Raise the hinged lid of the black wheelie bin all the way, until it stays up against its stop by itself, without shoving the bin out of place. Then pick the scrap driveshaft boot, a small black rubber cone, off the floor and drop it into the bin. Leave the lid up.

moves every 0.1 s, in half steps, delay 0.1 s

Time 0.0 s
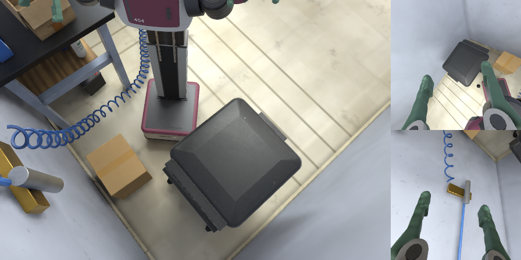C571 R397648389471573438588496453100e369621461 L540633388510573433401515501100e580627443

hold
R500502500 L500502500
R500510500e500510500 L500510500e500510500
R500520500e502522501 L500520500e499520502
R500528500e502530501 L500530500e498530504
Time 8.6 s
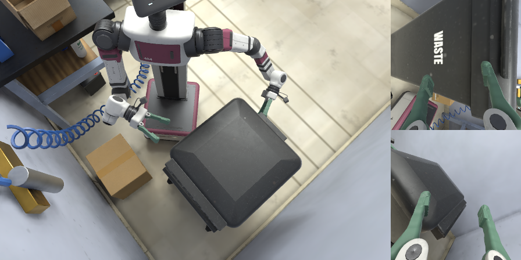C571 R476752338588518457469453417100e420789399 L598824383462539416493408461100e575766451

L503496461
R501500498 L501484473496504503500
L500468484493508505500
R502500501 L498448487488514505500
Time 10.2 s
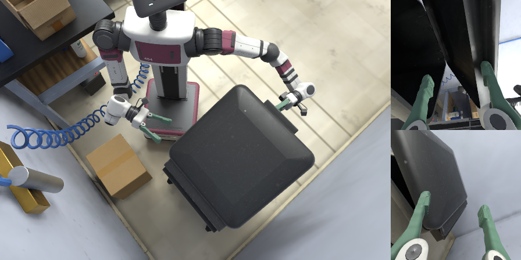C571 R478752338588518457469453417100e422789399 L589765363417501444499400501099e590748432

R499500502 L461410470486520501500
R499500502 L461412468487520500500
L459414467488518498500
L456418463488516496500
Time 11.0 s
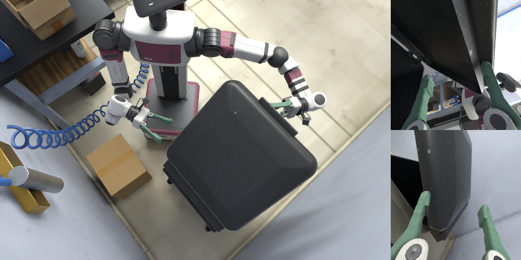C571 R479753338588518457469453417100e423789399 L572729348404496471499402519100e593735416

L448430454493508492500
L447434451494506490500
R500498500 L445436450496502491500
R501498498 L444438448497500489500
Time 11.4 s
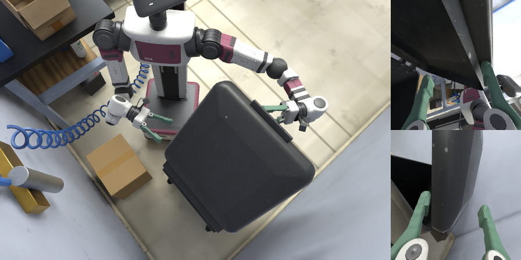C571 R479753338588518457469453417100e423789399 L561714338403501478493403524100e590734401

R501498494501498498500 L444440448495500488500
R503498486504498493500 L443444445498496487500
R506496476507500490500 L442448444499494486500
R507494470511500488500 L442450444499492486500
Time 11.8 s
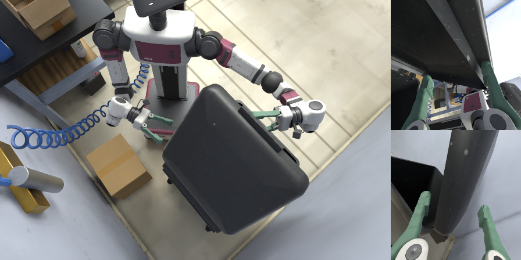C571 R480752337589517458469455416100e423788398 L549701326403509477485405526100e583731383

R509492462512500486482 L442454444499490486500
R508492459513500484500 L440458443500486484500
R506492463514500482500 L440460443500484482500
R498490465512500482500 L447466447502482483500
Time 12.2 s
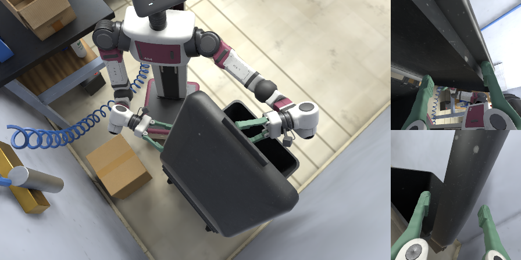C571 R482751329591511459465466413100e423786393 L536691314407520471472407524100e572722369

R488490467509500482500 L452472454502482483500
R479490471509500480500 L461492470499488486500
R473490474510500478500 L472514489498498487500
R468492471510500478500 L479542514495506488500
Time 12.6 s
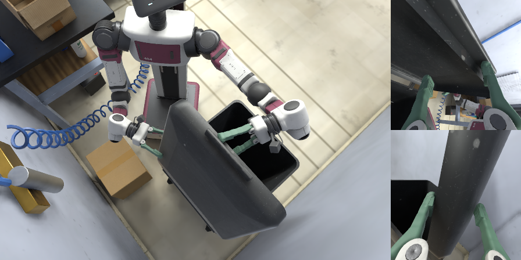C571 R480749322592502461462479410083e421784390 L526686304413532461458411520100e564714362

R461490463510502476500 L480574533492516485500
R457492457512502473500 L477598542492522482500
R457498457512502473500 L479594552491524484500
R461502463511502474500 L484592564490524485500
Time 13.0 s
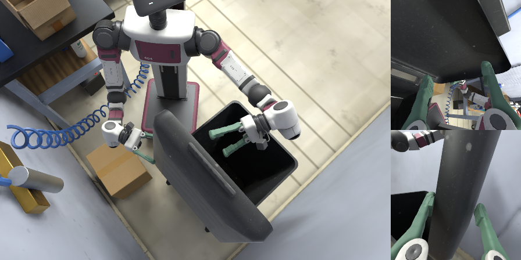C571 R472747316591488461460494409083e416783388 L521698310414538467453417528100e568724365

R463504467510502473500 L486590569490524485500
R466504471509502475500 L484590573491524486500
R469506472510504478500 L482588572490524488500
R474506477509502482500 L484586573492522489500
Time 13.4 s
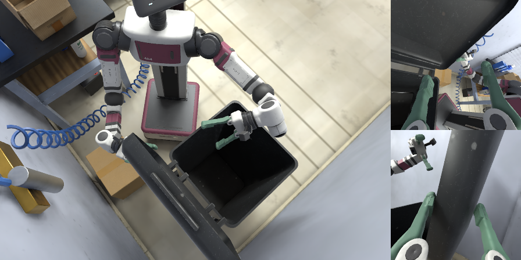C571 R464747308587474459460509409082e414781387 L517717324414545477450425542100e576737375

R479506484506502485500 L485586576492520489500
R487502491504502488500 L485586576491518491500
R492502494504502493518 L486586577490518493500
R494502499502500496500 L489586576491518491500
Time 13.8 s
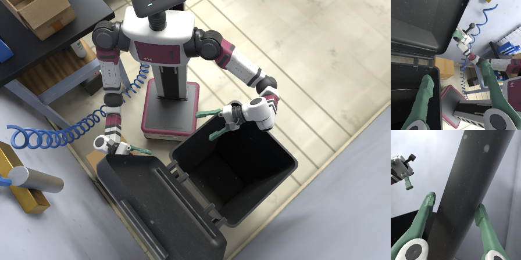C571 R458749303583466456460519410082e414781386 L513736339415550485451432554100e583745389

R491502504 L487584575491516491500
R482506513 L490584574489516492500
R472510519501500498500 L492584575489516492500
R462512529501502498500 L494582574490514493500
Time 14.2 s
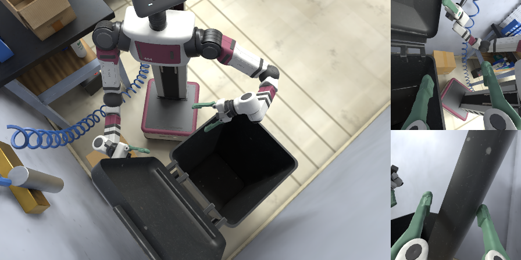C571 R457750303582465455460520411094e413781387 L511753353417554490453439564100e588749405

R457508543502506501500 L494582574490514493500
R464498558503510504500 L498580576489514492500
R479486573502514505500 L502580576489512492500
R500472584502516505500 L505580575489512492500
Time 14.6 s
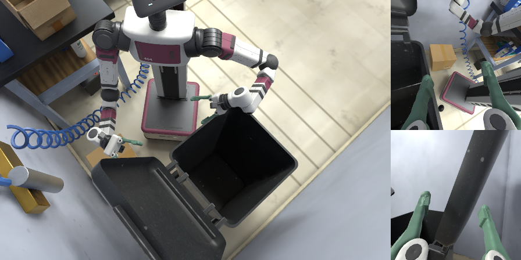C571 R448752313581467451456521413100e407787397 L510773371419558494458449575100e589752422

R518462589501516503500 L508578574487512491500
R528460588501512503500 L513580573488510489500
R534460581499510502500 L518582568487508486500
R530466566499508502500 L522582564485508485500
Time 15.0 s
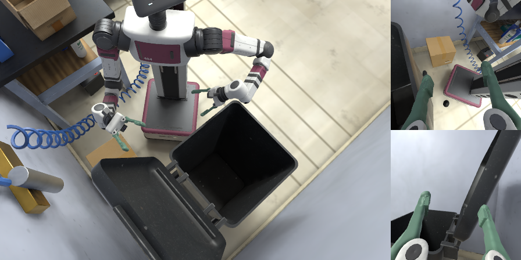C571 R450745332575471441444521420100e409794414 L511791388423563494461459583100e586755441

R523476546499504502500 L528584562486510484500
R514486525 L533588556488510480500
R506494510500500500500 L539588550489508478500
L545588542487508477500
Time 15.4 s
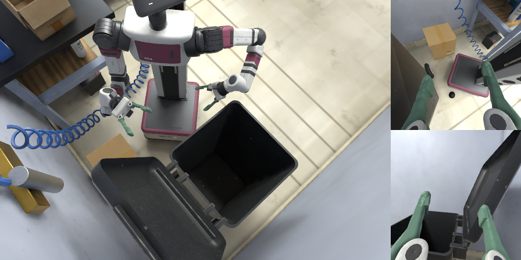C571 R455739343572471437440520422100e415796421 L517810401430571491462474589100e578756459

L550590538485510476500
L553588533487510477500
L554584526487510477500
L548574521489510478500
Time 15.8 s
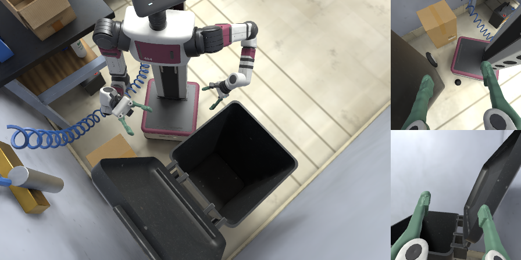C571 R455739343572471437440520423100e416796421 L528830410442580487465489593100e570758469

L541560517492510482500
L527536510495506488500
hold
L502502501
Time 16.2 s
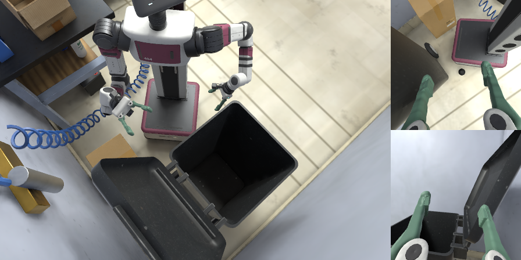C571 R455739343572471437440520422100e415796421 L536843414451586485470500595100e566761471

R500500500 L500500500501500498500
hold
hold
hold
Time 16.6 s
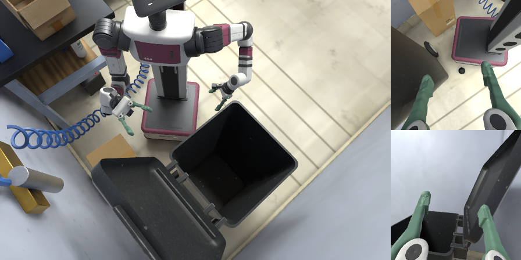C571 R455739343572471437440520422100e416796421 L536843414452587485470500595100e566761471

R500502500 L500502500
R500506500e500506500 L500506500e499506502
R500514500e498514499 L500512500e500514500
R500520500e498522499 L500520500e500520500
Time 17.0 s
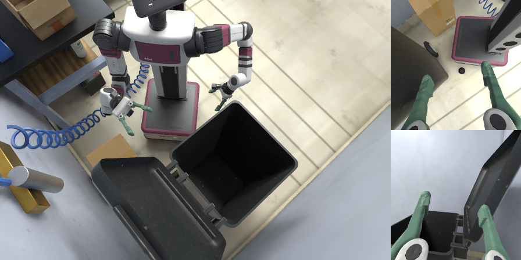C571 R455740343572471437440520422100e416796421 L536844414452587485470500595100e566762471

R500526500e498528499 L500526500e500526500
R500532500e498534499 L500532500e500532500
R500538500e500538500 L500538500e500538500
R500544500e504540502 L500544500e497544501
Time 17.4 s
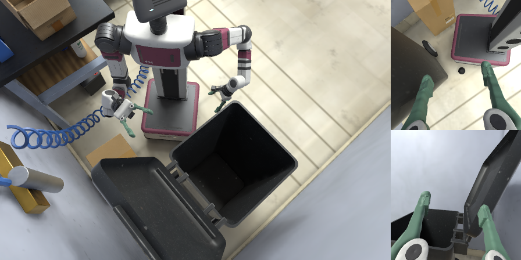C571 R455747343572471437440520422100e416802421 L536851414452587485470500595100e566768471

R500550500e506542506 L500550500e494548499
R500550500e506542506 L500548500e496548500
R500544500e502542501 L500544500e497544501
R500540500e498542499 L500540500e500540500
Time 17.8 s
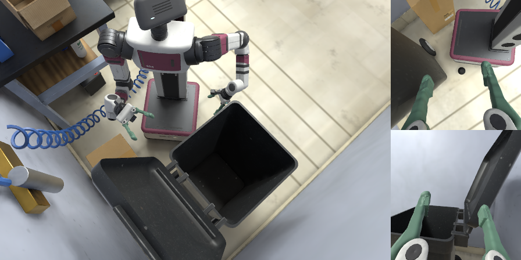C571 R455757343572471437440520422100e417811422 L536861414452586485470500595100e565778470

R500542500e500540500 L500542500e500542500
R500542500e500540500 L500542500e497542501
R500538500e498540499 L500538500e500538500
R500538500e498540499 L500538500e500538500
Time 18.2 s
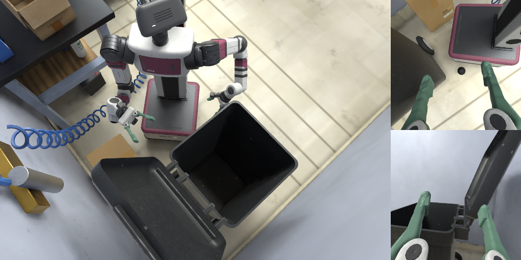C571 R455766343572471437440520422100e417820422 L536870414452586485470500595100e565787470

R500538500e498540499 L500538500e500538500
R500538500e496540498 L500538500e502538501
R500540500e498540499 L500540500e499540502
R500540500e500540500 L500540500e499540502
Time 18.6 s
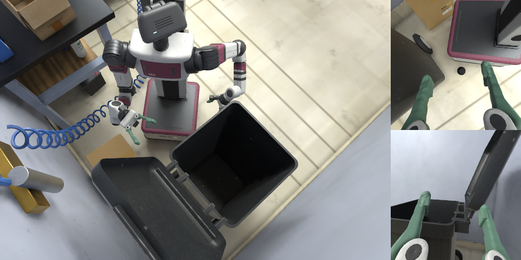C571 R455775343572471437440520422100e417829422 L536879414452587485470500595100e565796470

R500540500e498540499 L500538500e500540500
R500542500e500540500 L500542500e499542502
R500542500e500542500 L500542500e499542502
R500540500e498542499 L500540500e500540500
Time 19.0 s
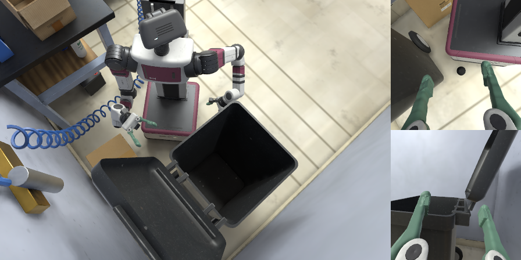C571 R455784343572471437440520422100e417838422 L536888414452586485470500595100e565805470

R500542500e500540500 L500542500e499540502
R500542500e500540500 L500542500e499542502
R500540500e498542499 L500540500e500540500
R500538500e497540496 L500538500e502538501
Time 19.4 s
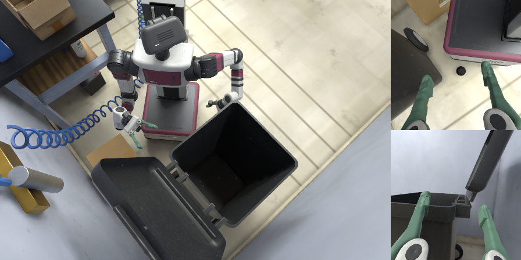C571 R455793343572471437440520422100e417847422 L536897414452586485470500595100e565814470

R500542500e500540500 L500540500e500540500
R500540500e500540500 L500540500e499540502
R500538500e498540499 L500538500e500540500
R500540500e498540499 L500540500e499540502
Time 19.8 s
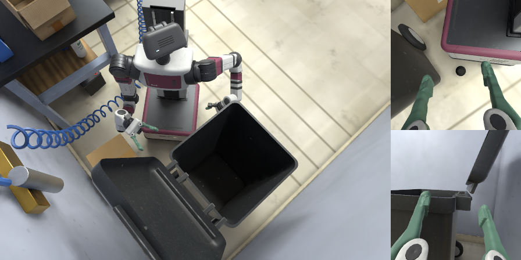C571 R455802343572471437440520422100e417856422 L536906414452586485470500595100e565823470

R500544500e500542500 L500542500e497542501
R500544500e500542500 L500544500e497544501
R500542500e500542500 L500542500e500542500
R500540500e498542499 L500540500e500540500
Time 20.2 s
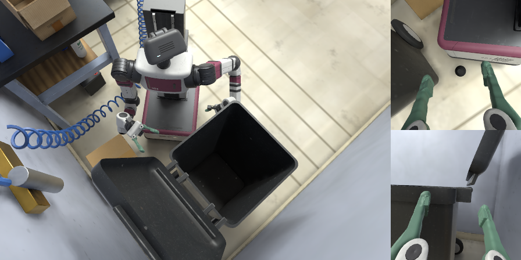C571 R455812343572471437440520422100e417865422 L536916414452586485470500595100e565832470

R500538500e496540498 L500538500e502540501
R500540500e498540499 L500540500e500540500
R500542500e500540500 L500542500e497542501
R500542500e500540500 L500542500e499542502
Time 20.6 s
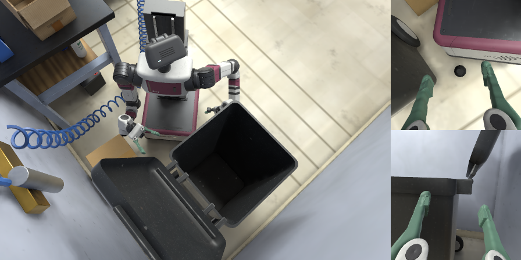C571 R455820343572471437440520422100e417875422 L536924414452587485470500595100e565841470

R500542500e500542500 L500540500e500542500
R500540500e498542499 L500540500e502540501
R500540500e498542499 L500540500e500540500
R500538500e496540498 L500540500e500540500
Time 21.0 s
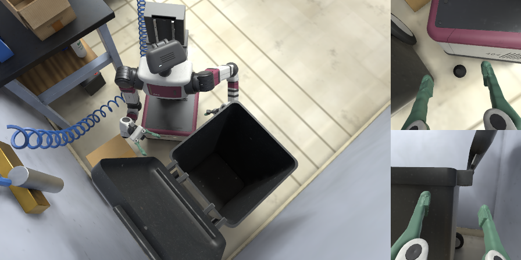C571 R455829343572471437440520422100e417884422 L536933414452587485470500595100e565850470

R500536500e496540495 L500534500e502536501
R500528500e490540490 L500528500e506530501
R500522500e492530494 L500522500e504524500
R500516500e498518499 L500516500e500516500
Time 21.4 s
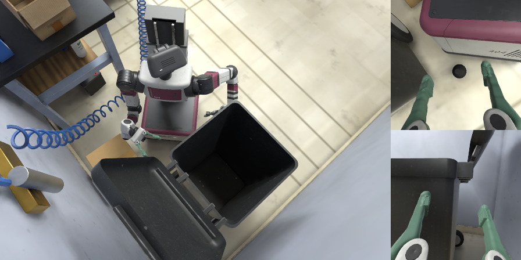C571 R455837343572471437440520422100e416893421 L536941414452587485470500595100e566858471

R499508502e501508503 L500510500
hold
R500502500
hold
